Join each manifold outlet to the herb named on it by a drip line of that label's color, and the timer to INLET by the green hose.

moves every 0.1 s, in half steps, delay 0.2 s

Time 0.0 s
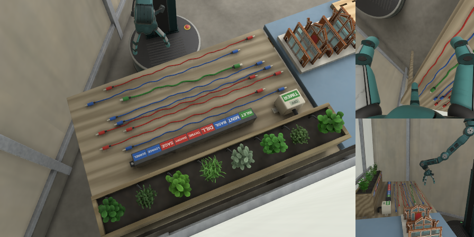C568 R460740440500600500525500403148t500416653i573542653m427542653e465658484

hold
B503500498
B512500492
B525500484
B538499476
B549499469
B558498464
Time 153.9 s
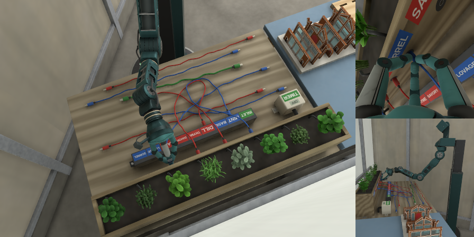C568 R485732305527570434473571565007t500485653i509505652m492505652e465722417

R497498508
hold
hold
hold
hold
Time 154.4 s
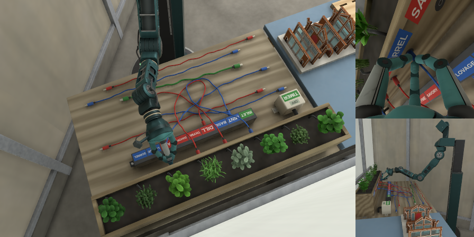C568 R485732305527570434473572564005t500485653i508505652m493504652e465723418

R499502502
hold
R500502500t500499500i508504501m492504501
R502502494t500497500i510506501m490506501
R503500492i512507501m488507502
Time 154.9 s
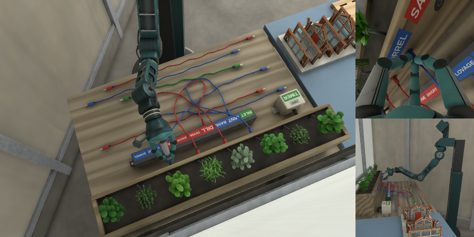C568 R485732306527570434473572564004t500485653i507504652m493504651e465724419

R501492496i508504501m492504502
R498482506500500497500i501501501m499501501
R494466521496500492500i498499500m502499500
R498452536492498481500
R516442545486494459500
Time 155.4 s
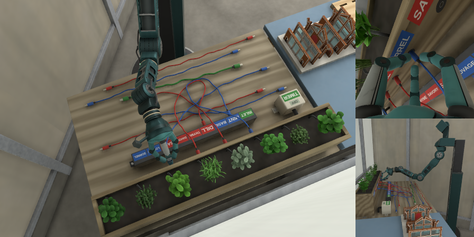C568 R485731305528570434473572564022t500483653i518510653m482510653e465723418

R538438549485490441500
R555446547490486427500
R563456543498484423500
R560466536506484419500
R553472533513486420500
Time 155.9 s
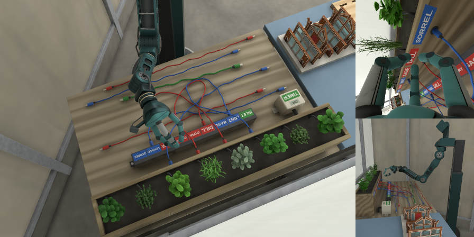C568 R492716316555547431500583556019t500483653i516509652m484509653e463729427

R544474531518486421500
R540476530521486423500
R532478527524486423500
R526480525525486424500
R523482523528486423500
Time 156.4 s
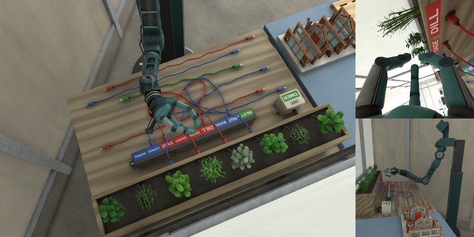C568 R506707326583501444547554570019t500483653i516509652m484509653e466733434

R519484522529486426500
R515486519527486425500
R511486518527486425500
R508488519527486422500
R505490519524488425500
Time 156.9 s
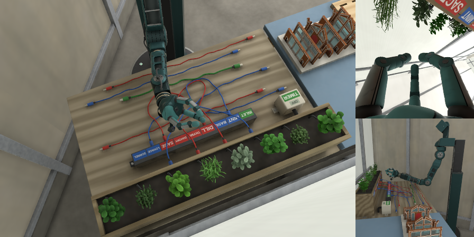C568 R511701332575459449555498583019t500483653i516509652m484509653e469735440

R503494515520490437500
R500496513514490448500
R497498510510492450500
R496500512512492441500
R496504515516490429500
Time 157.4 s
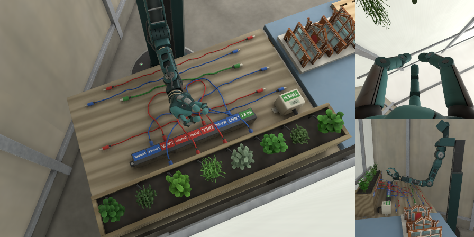C568 R511698335549433444533455583019t500483653i516509652m484509653e472737445

R495508516519488422500
R493514515522488421500
R495522514524488423500
R497530510525490424500
R503538510528490423500
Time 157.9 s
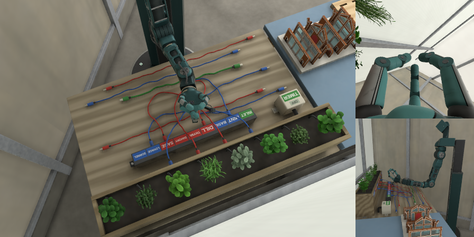C568 R508700339508425435490434575019t500483653i516509652m484509653e475738449

R508544509531490426500
R516554509536488430500
R523560510542488432500
R530564513545486434500
R541566516549484436500
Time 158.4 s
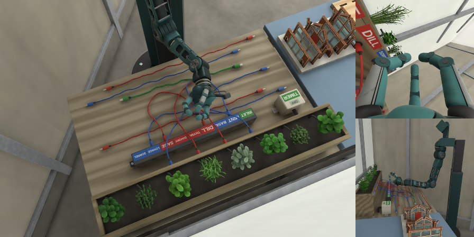C568 R509713341473454416441439552019t500483653i516509652m484509653e477738452

R551570522551482440500
R559570528552480442500
R568566537555476444500
R576558545557474445500
R585536557556468447500
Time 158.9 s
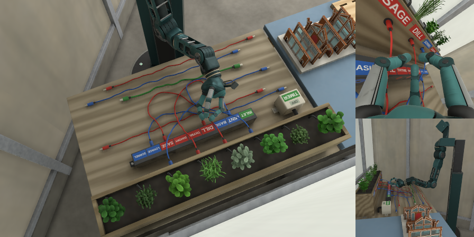C568 R522732346476511403408465519019t500483653i516509652m484509653e479738454

R590514566553464447500
R591502575550462450500
R589500581551460456500
R587502587554456463500
R583506589555452467500
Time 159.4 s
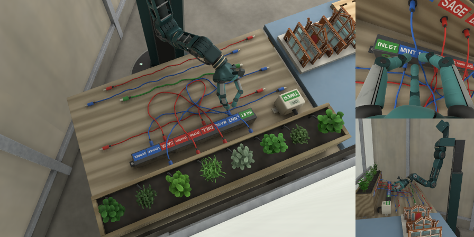C568 R545740363519556420402509483019t500483653i516509652m484509653e479738453

R578508592555452471500
R571514592557452475500
R564518587559452482500
R555524580561454486500
R544528571563460490500
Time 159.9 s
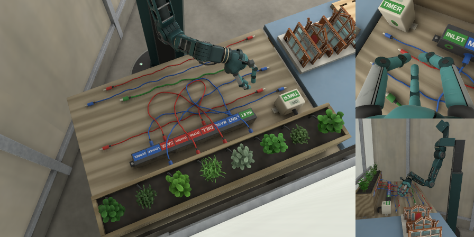C568 R566742388560574470421547460019t500483653i516509652m484509653e482736448

R535530562560466493500
R528528549550474498500
R524526538536482500500
R515516524520492500500
hold
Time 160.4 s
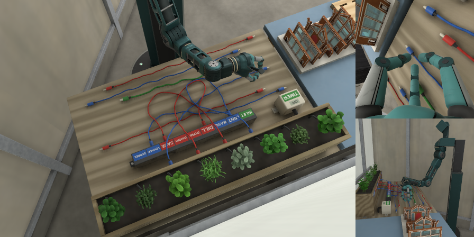C568 R576749405565572522436569466019t500483653i516509652m484509653e488731439

R499500502501500498500
hold
hold
R519522515499514502500t500503500i498499500m503499500
R535540530499526502500t500504498i496497498m505497497
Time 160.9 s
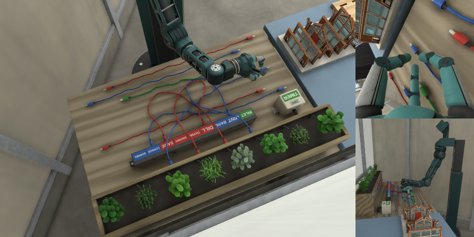C568 R577751409565569531438572470019t500483653i516509652m484509653e490731438

R528534529500520500500t500513494i485491492m516491491
Rt500503499i497498499m504498499
Rt500508497i490494495m510494495
Rt500494503i505503504m494503504
R501502498
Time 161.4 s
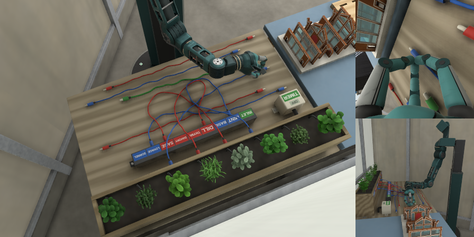C568 R582756413568570523434572477002t500490650i508505649m493504649e488734444

R508512503500502500500
R512524504t500498501
R509526504
R504518501
hold
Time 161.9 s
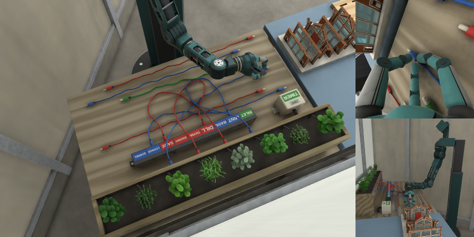C568 R584759413568570523434572478012t500485652i512507653m488507652e488734445

hold
Ri497498500m503498500
Ri484491491m517490491
R500504500
Ri487493493m513493493
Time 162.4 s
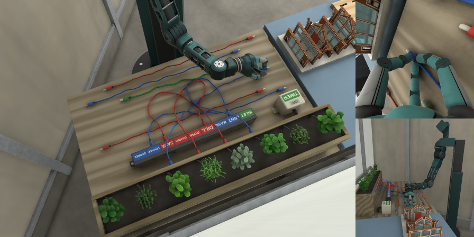C568 R584761413568570523434572478009t500485653i510506652m489506652e489733445

Ri488494493m512494493
hold
Ri488494493m512494493
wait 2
R498486499
R496468499
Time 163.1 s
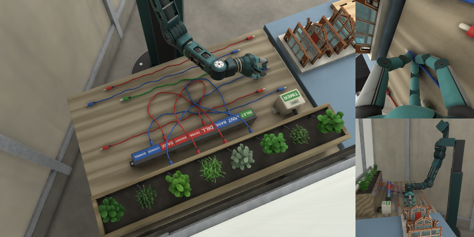C568 R584761413568570523434572478007t500485653i509505652m491505652e489734445

R491446496
R485438496
R488456496
R496482499
hold
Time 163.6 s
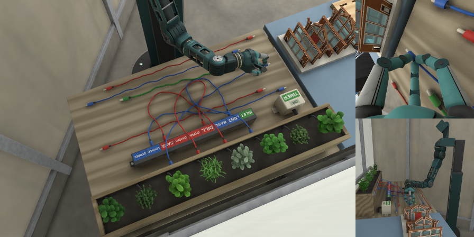C568 R582750412568570523434572478007t500485653i509505652m491505652e488734444

hold
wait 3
R499500502
hold
hold
hold
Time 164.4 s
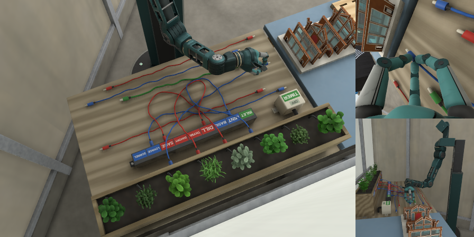C568 R582750412568570523434572478007t500485653i509505652m491505652e488734444

R467494510500504500500
R432490523500510500500
R402488533500516500500
R388484538500518500500
R379484533500522500500
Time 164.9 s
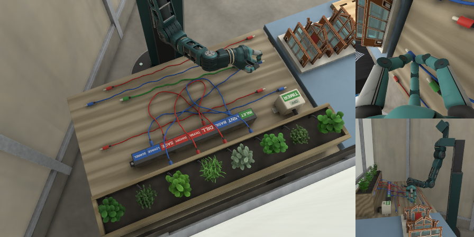C568 R573748415569570520433572481007t500485653i509505652m491505652e483736449

R375486523500524500500
R375490503500526500500
R374492484500528500500
R375496470500532500500
R375496463502532501500
